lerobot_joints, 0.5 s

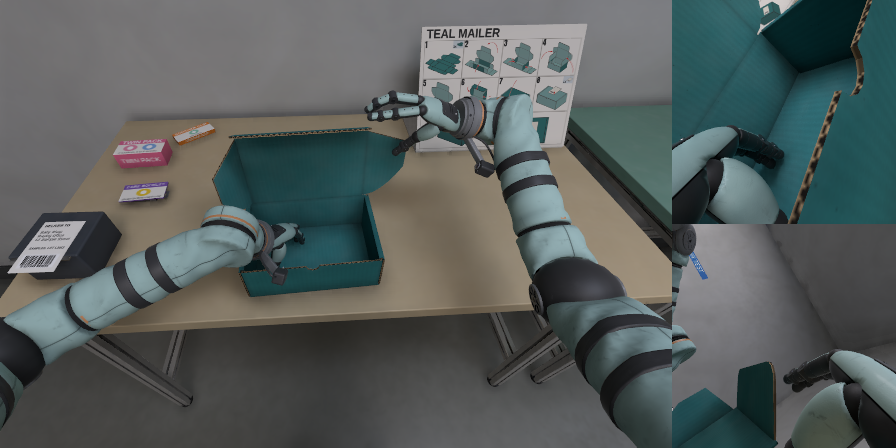R joints 60 21 1 57 151 -107 -51, 574 -79 245, 6 88 -48, -25 48 84, 81, tips 12 -16 101, 18 88 104, 4 90 105. L joints 46 41 -47 110 57 -83 63, 495 95 13, 3 -1 -100, -90 43 -3, 81, tips 13 11 103, 18 -89 104, 3 -90 105. Torso joints 252. Base. Head 0 42. Camera 133 0 526, 66 0 -75, 0 -100 0
{"right_j1.pos": 59.9, "right_j2.pos": 20.7, "right_j3.pos": 1.3, "right_j4.pos": 56.8, "right_j5.pos": 150.7, "right_j6.pos": -107.4, "right_j7.pos": -50.6, "right_grip.pos": 100, "right_thumb_x.pos": 12.1, "right_thumb_y.pos": -15.7, "right_thumb_z.pos": 101.1, "right_index_x.pos": 17.5, "right_index_y.pos": 88.3, "right_index_z.pos": 104.5, "right_middle_x.pos": 3.9, "right_middle_y.pos": 90.0, "right_middle_z.pos": 105.0, "left_j1.pos": 45.6, "left_j2.pos": 41.2, "left_j3.pos": -47.5, "left_j4.pos": 110.0, "left_j5.pos": 56.5, "left_j6.pos": -82.7, "left_j7.pos": 63.4, "left_grip.pos": 100, "left_thumb_x.pos": 12.6, "left_thumb_y.pos": 11.0, "left_thumb_z.pos": 103.1, "left_index_x.pos": 17.6, "left_index_y.pos": -88.7, "left_index_z.pos": 104.0, "left_middle_x.pos": 3.3, "left_middle_y.pos": -89.6, "left_middle_z.pos": 104.9, "t1.pos": 252.3, "forward.pos": 0.0, "left.pos": 0.0, "turn_left.pos": 0.0, "pan.pos": -0.1, "tilt.pos": 42.1}

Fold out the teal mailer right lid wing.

{"right_j1.pos": 57.0, "right_j2.pos": 27.5, "right_j3.pos": -1.4, "right_j4.pos": 66.0, "right_j5.pos": 138.8, "right_j6.pos": -96.3, "right_j7.pos": -39.3, "right_grip.pos": 100, "right_thumb_x.pos": 13.2, "right_thumb_y.pos": -10.7, "right_thumb_z.pos": 103.0, "right_index_x.pos": 17.6, "right_index_y.pos": 89.1, "right_index_z.pos": 104.2, "right_middle_x.pos": 3.9, "right_middle_y.pos": 90.0, "right_middle_z.pos": 105.1, "left_j1.pos": 45.8, "left_j2.pos": 40.8, "left_j3.pos": -48.0, "left_j4.pos": 108.3, "left_j5.pos": 57.8, "left_j6.pos": -82.2, "left_j7.pos": 62.2, "left_grip.pos": 100, "left_thumb_x.pos": 11.4, "left_thumb_y.pos": 9.1, "left_thumb_z.pos": 102.9, "left_index_x.pos": 17.6, "left_index_y.pos": -88.7, "left_index_z.pos": 104.0, "left_middle_x.pos": 5.0, "left_middle_y.pos": -89.8, "left_middle_z.pos": 106.2, "t1.pos": 251.8, "forward.pos": -0.1, "left.pos": 0.1, "turn_left.pos": 0.0, "pan.pos": -0.1, "tilt.pos": 42.1}
